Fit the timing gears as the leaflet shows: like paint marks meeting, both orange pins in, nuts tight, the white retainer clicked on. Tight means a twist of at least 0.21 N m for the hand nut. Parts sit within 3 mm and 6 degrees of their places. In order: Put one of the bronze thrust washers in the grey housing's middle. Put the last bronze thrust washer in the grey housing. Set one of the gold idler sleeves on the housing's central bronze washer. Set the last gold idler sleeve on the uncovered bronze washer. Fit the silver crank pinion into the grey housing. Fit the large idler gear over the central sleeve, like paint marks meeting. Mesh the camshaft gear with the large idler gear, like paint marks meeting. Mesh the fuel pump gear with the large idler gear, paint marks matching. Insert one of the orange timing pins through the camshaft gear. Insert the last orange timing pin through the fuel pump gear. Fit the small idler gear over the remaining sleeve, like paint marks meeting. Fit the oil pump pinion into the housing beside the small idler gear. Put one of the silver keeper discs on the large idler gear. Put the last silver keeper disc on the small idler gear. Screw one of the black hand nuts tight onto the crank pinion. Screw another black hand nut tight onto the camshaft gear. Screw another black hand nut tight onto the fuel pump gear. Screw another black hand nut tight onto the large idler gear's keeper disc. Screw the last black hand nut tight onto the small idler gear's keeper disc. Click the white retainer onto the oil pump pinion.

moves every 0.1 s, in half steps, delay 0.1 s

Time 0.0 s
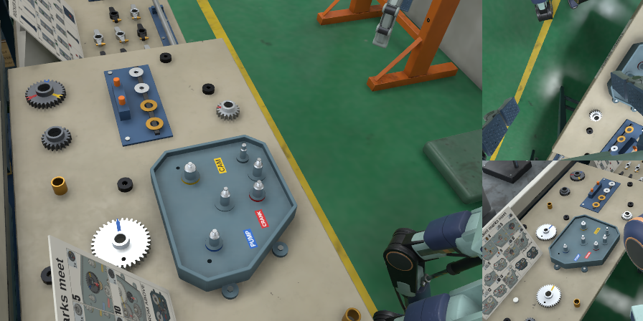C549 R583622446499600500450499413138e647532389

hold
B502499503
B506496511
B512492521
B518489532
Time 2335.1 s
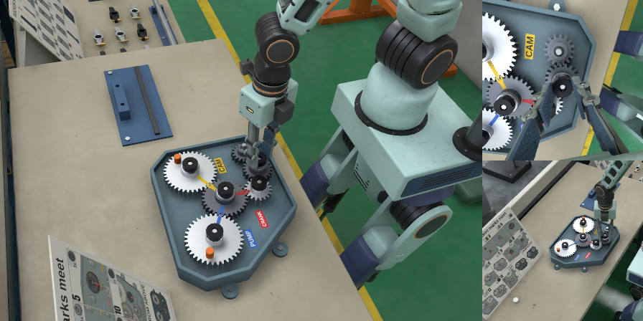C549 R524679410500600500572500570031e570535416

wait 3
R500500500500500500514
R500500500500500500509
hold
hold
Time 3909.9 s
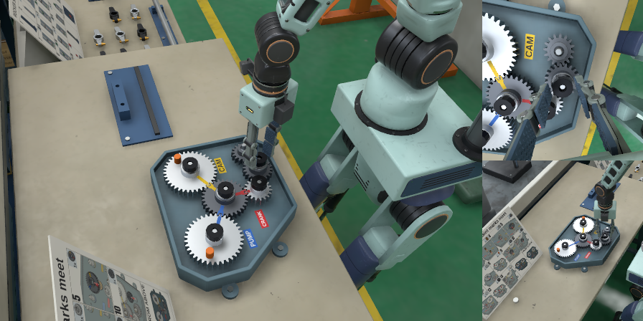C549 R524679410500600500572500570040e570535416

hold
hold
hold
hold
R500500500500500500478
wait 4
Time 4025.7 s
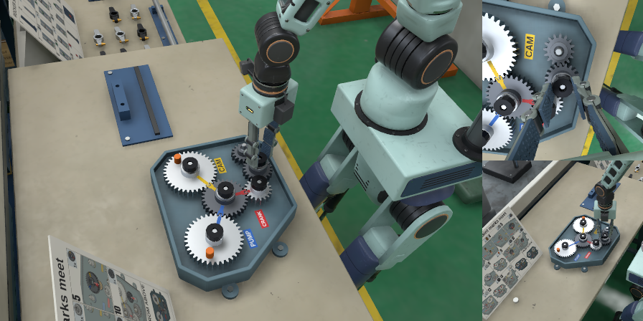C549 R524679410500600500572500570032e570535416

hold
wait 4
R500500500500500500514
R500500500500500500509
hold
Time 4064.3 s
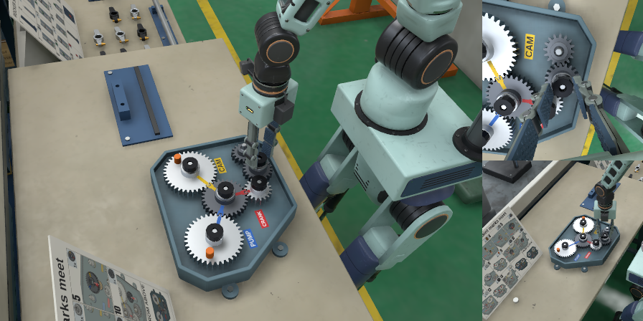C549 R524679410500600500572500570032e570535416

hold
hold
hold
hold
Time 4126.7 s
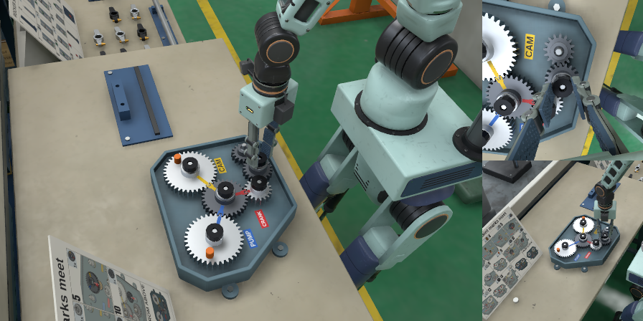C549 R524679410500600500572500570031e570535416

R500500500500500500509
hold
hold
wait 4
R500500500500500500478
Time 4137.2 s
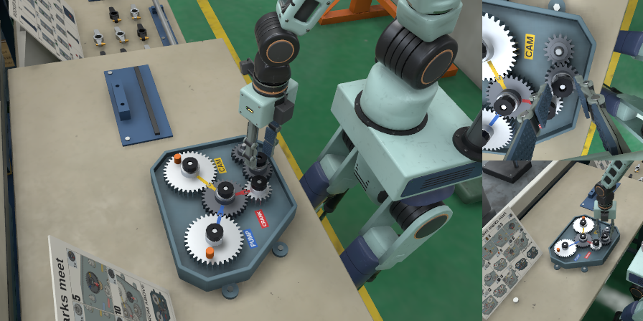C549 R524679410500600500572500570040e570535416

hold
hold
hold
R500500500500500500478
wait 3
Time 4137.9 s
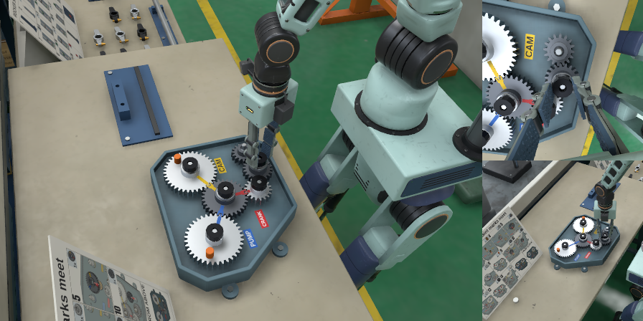C549 R524679410500600500572500570032e570535416

hold
hold
hold
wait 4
R500500500500500500515
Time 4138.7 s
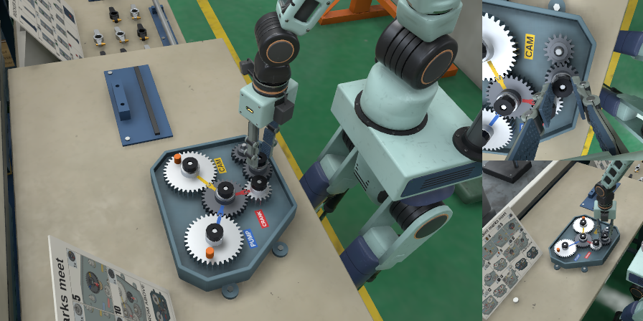C549 R524679410500600500572500570031e570535416

R500500500500500500509
hold
hold
hold
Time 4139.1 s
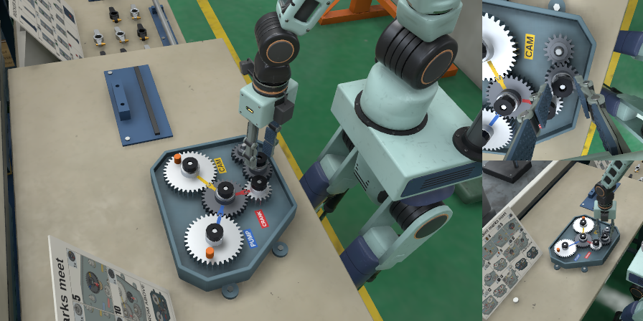C549 R524679410500600500572500570040e570535416

hold
hold
hold
R500500500500500500478
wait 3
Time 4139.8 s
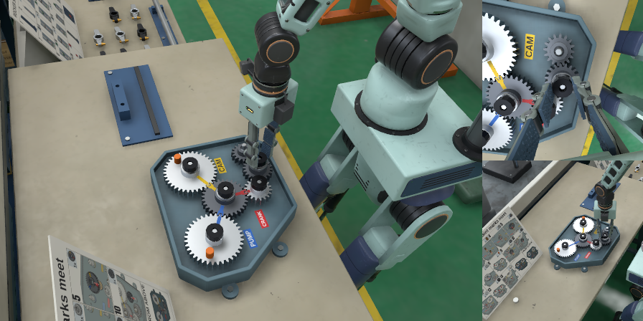C549 R524679410500600500572500570032e570535416

hold
hold
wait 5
R500500500500500500515
R500500500500500500509
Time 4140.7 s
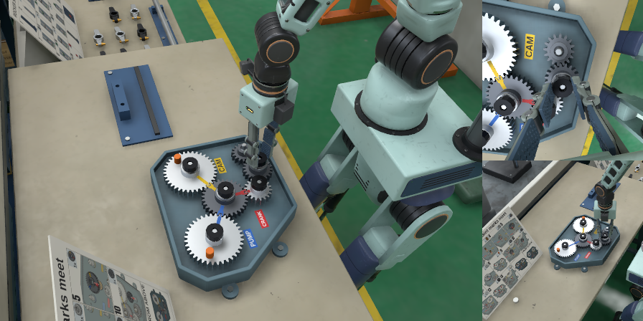C549 R524679410500600500572500570031e570535416

hold
hold
hold
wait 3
R500500500500500500478
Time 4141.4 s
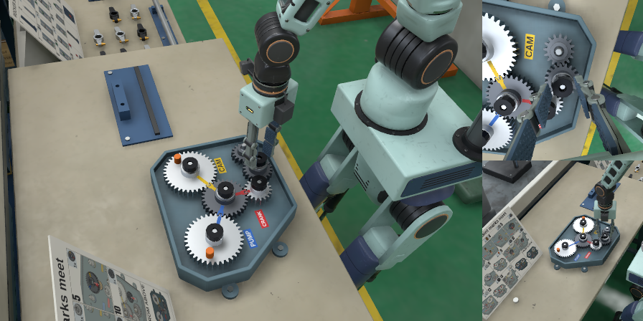C549 R524679410500600500572500570040e570535416

hold
hold
hold
hold
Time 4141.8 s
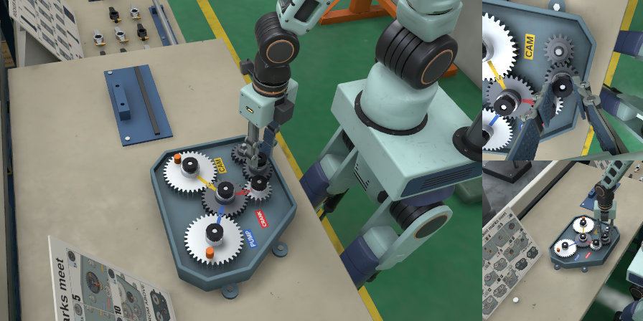C549 R524679410500600500572500570032e570535416

hold
hold
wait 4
R500500500500500500514
R500500500500500500509
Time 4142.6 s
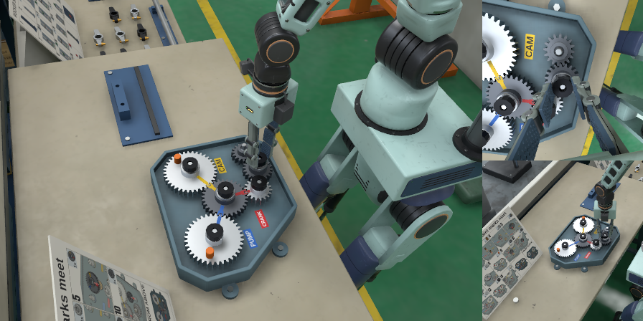C549 R524679410500600500572500570031e570535416

hold
hold
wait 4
R500500500500500500478
hold
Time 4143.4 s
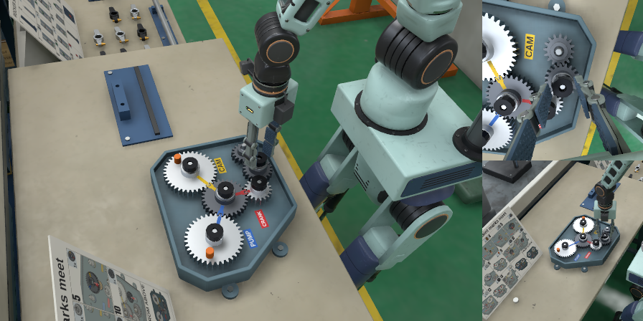C549 R524679410500600500572500570040e570535416

hold
hold
hold
hold
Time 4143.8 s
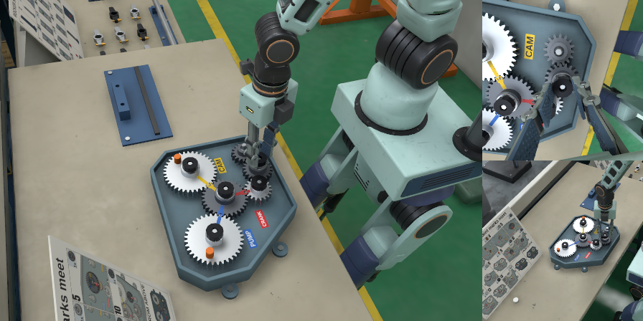C549 R524679410500600500572500570032e570535416

hold
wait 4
R500500500500500500515
R500500500500500500509
hold
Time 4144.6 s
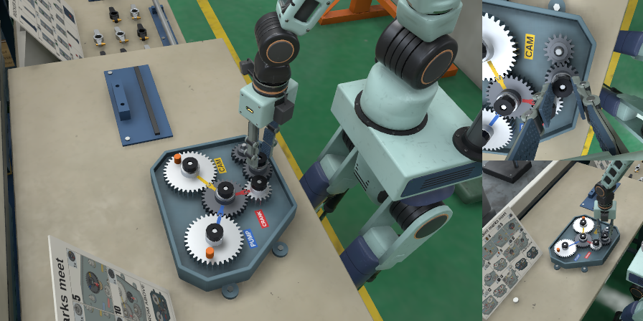C549 R524679410500600500572500570033e570535416

hold
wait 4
R500500500500500500478
hold
hold
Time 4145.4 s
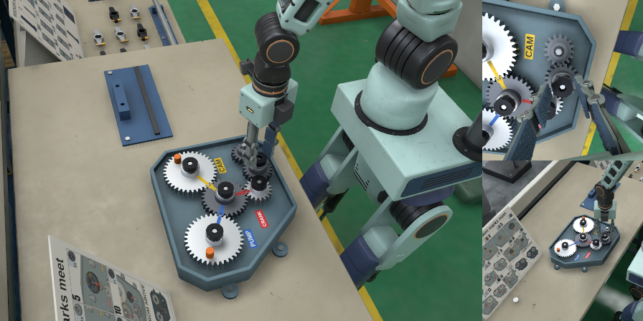C549 R524679410500600500572500570039e570535416

hold
hold
hold
hold
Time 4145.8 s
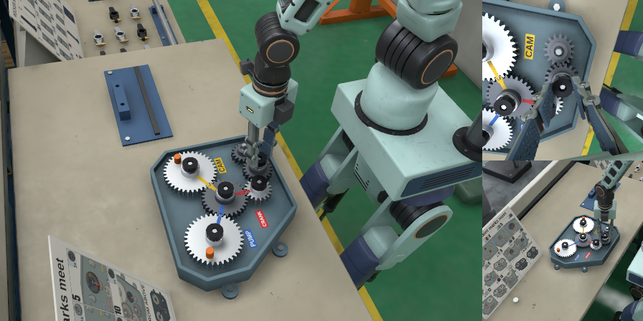C549 R524679410500600500572500570031e570535416

hold
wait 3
R500500500500500500515
R500500500500500500509
hold
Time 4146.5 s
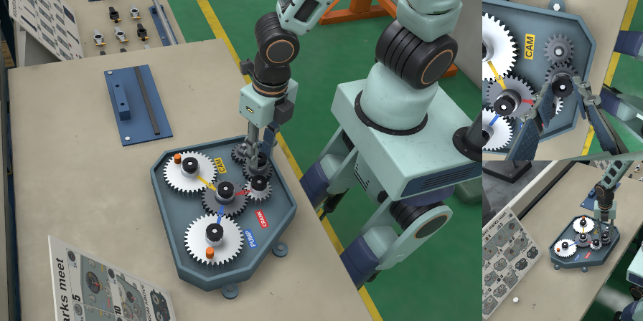C549 R524679410500600500572500570037e570535416

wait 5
R500500500500500500478
hold
hold
hold
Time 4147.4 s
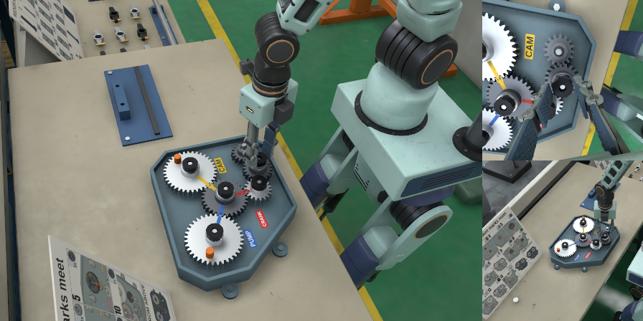C549 R524679410500600500572500570033e570535416

hold
hold
hold
hold
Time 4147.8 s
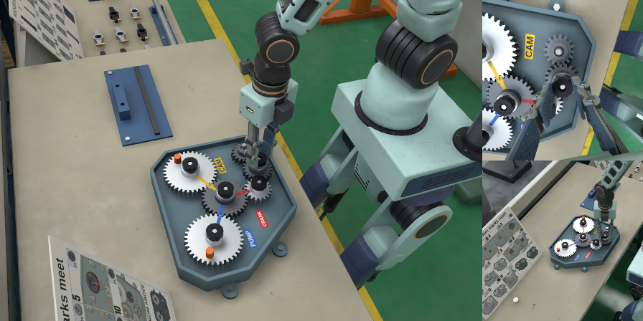C549 R524679410500600500572500570031e570535416

hold
hold
hold
R500500500500500500515
R500500500500500500509
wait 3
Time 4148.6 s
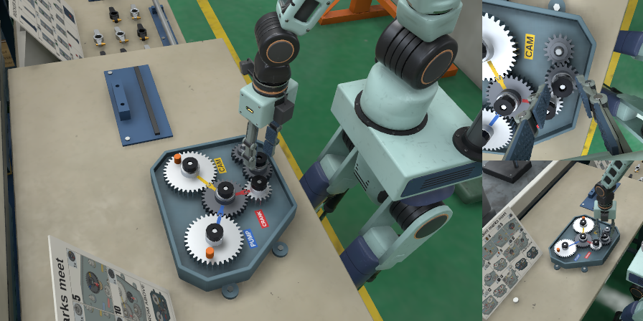C549 R524679410500600500572500570046e570535416

hold
hold
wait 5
R500500500500500500478
hold
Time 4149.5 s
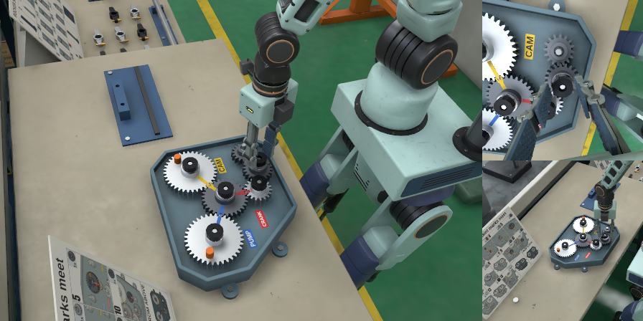C549 R524679410500600500572500570040e570535416

hold
hold
hold
hold
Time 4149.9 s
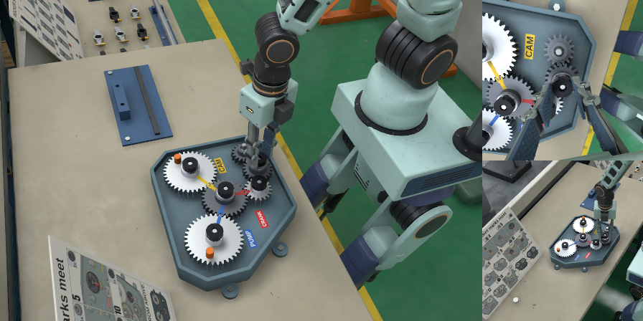C549 R524679410500600500572500570032e570535416

hold
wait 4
R500500500500500500514
R500500500500500500509
hold
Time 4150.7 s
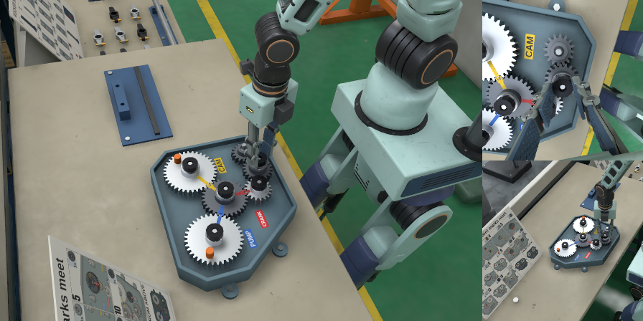C549 R524679410500600500572500570032e570535416

hold
hold
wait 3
R500500500500500500478
hold
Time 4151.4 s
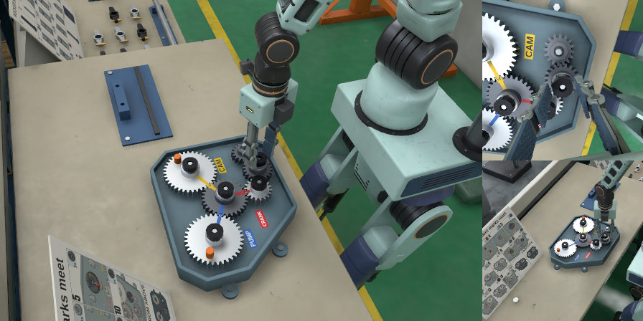C549 R524679410500600500572500570040e570535416

hold
hold
hold
hold
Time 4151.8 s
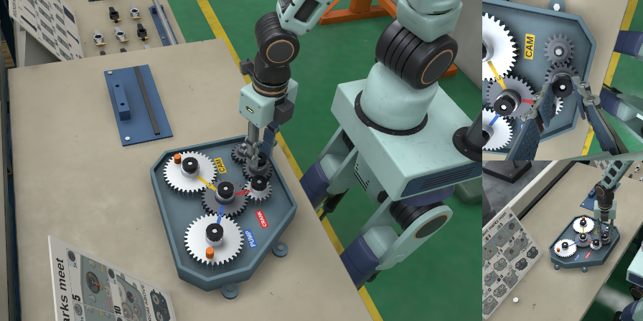C549 R524679410500600500572500570032e570535416

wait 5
R500500500500500500514
R500500500500500500509
hold
hold
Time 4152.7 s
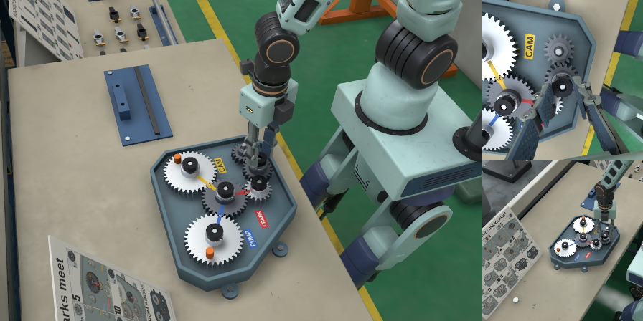C549 R524679410500600500572500570038e570535416

hold
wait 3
R500500500500500500478
hold
hold
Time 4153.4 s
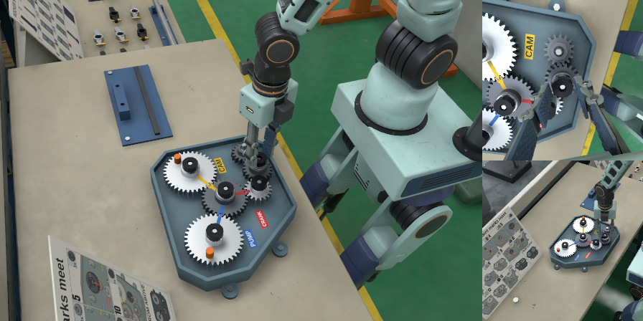C549 R524679410500600500572500570034e570535416

hold
hold
hold
hold
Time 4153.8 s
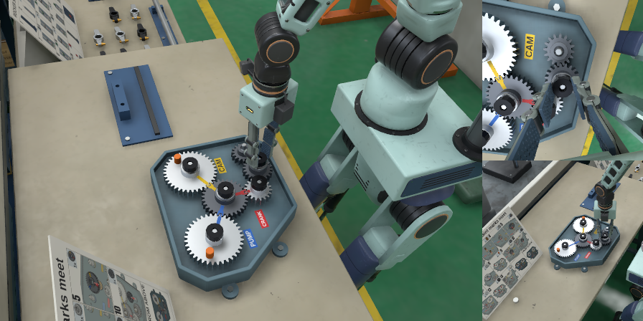C549 R524679410500600500572500570031e570535416

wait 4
R500500500500500500514
R500500500500500500509
hold
hold
hold
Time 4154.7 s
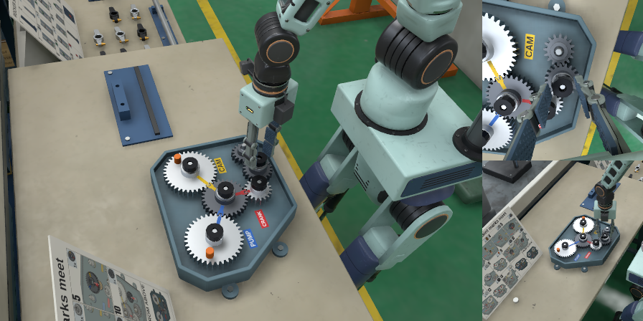C549 R524679410500600500572500570040e570535416

hold
hold
hold
R500500500500500500478
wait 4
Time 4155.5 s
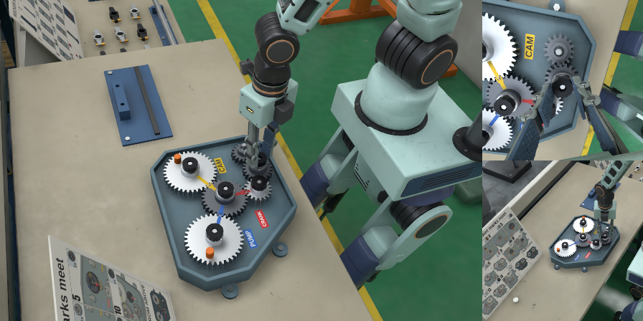C549 R524679410500600500572500570032e570535416

hold
hold
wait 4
R500500500500500500515
R500500500500500500509
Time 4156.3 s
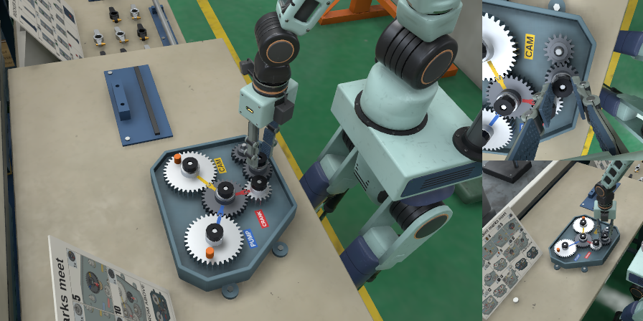C549 R524679410500600500572500570031e570535416

hold
hold
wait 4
R500500500500500500478
hold
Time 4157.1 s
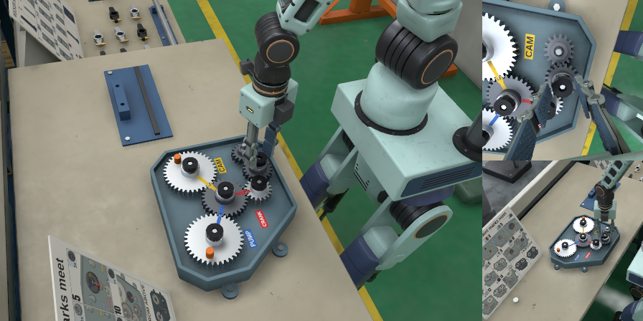C549 R524679410500600500572500570040e570535416

hold
hold
hold
hold
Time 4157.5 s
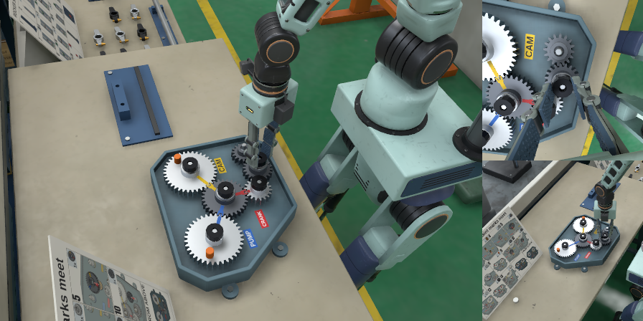C549 R524679410500600500572500570032e570535416

hold
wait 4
R500500500500500500515
R500500500500500500509
hold
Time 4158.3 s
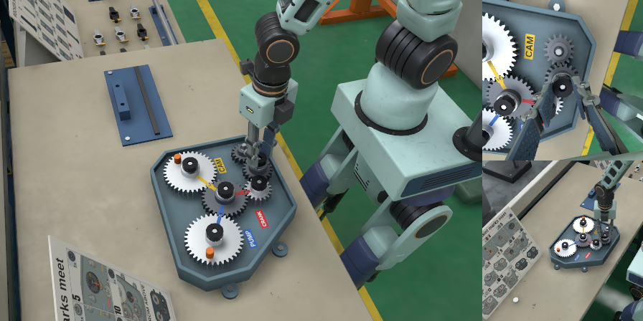C549 R524679410500600500572500570034e570535416

hold
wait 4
R500500500500500500478
hold
hold
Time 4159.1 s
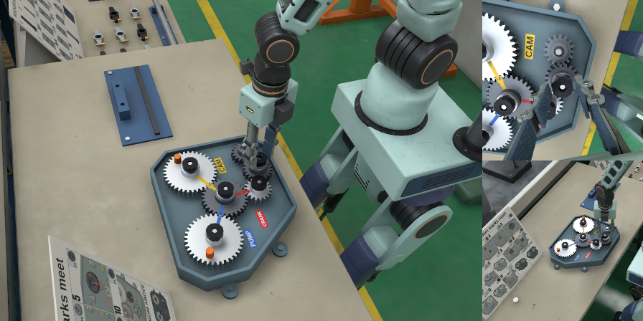C549 R524679410500600500572500570037e570535416

hold
hold
hold
hold
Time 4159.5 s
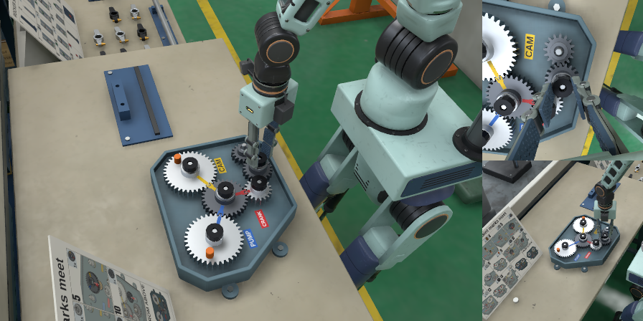C549 R524679410500600500572500570031e570535416

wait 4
R500500500500500500515
R500500500500500500509
hold
hold
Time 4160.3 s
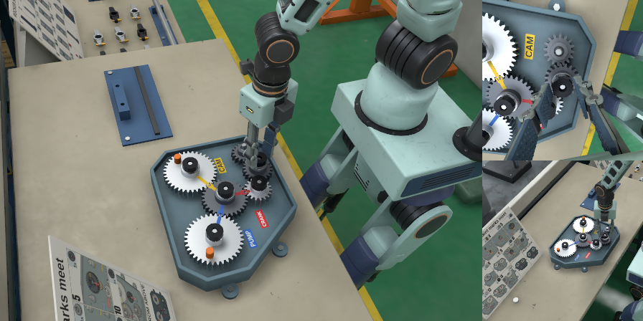C549 R524679410500600500572500570041e570535416

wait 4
R500500500500500500478
hold
hold
hold
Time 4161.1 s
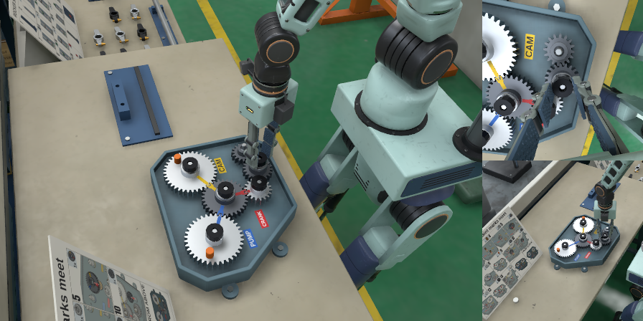C549 R524679410500600500572500570032e570535416

hold
hold
hold
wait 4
R500500500500500500514
